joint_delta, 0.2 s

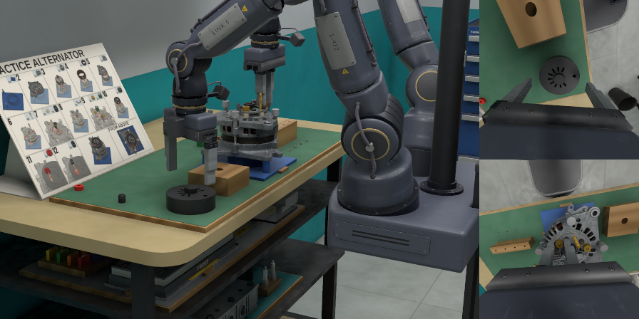R joints -16 29 27 97 -29 73 -121, 393 -18 167, 0 -1 -100, 7 100 -1, 20. L joints 14 13 3 111 -25 54 -107, 389 317 86, 0 0 -100, -94 35 0, 110. Torso joints 499. Base. Camera -387 1596 547, 44 -85 -28, -89 -46 1

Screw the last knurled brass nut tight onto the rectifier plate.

R513504520499490505406480 B500500500
